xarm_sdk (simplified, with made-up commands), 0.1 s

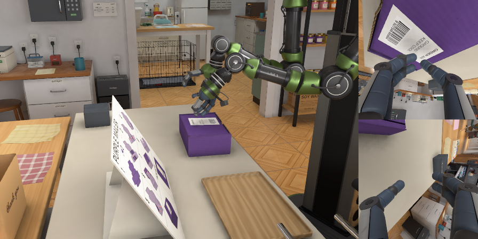R 447 -418 157, 72 -32 -62, 56 -25 79, 52, tips 0 -35 145, 12 34 147, -12 34 146. L 529 -235 120, 5 -50 -87, 98 17 -4, 7, tips 0 12 146, 12 -11 146, -12 -12 147. Base. Camera 1237 723 545, -50 -79 -36, -84 54 -1
right.set_servo_cartesian([446.6, -417.5, 157.3, 128.0, -0.1, 66.1])
right.set_gripper_position(349)
right.move_thumb(0.0, -35.0, 145.3)
right.move_index(11.5, 34.0, 146.5)
right.move_middle(-11.5, 33.8, 146.4)
left.set_servo_cartesian([528.5, -235.2, 120.4, -177.4, 29.8, 101.1])
left.set_gripper_position(45)
left.move_thumb(0.0, 12.4, 145.6)
left.move_index(11.5, -11.2, 146.4)
left.move_middle(-11.5, -11.5, 146.6)
base.move(0.0, 0.0, 0.0)

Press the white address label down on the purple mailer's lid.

right.set_servo_cartesian([446.5, -417.6, 157.1, 128.0, -0.1, 66.1])
right.set_gripper_position(354)
right.move_thumb(0.0, -35.3, 145.3)
right.move_index(11.5, 34.4, 146.6)
right.move_middle(-11.5, 34.9, 146.4)
left.set_servo_cartesian([518.9, -235.5, 118.0, -179.1, 24.6, 93.8])
left.set_gripper_position(58)
left.move_thumb(0.0, 12.7, 145.6)
left.move_index(11.5, -11.3, 146.3)
left.move_middle(-11.5, -12.5, 146.6)
base.move(0.1, 0.0, 0.0)
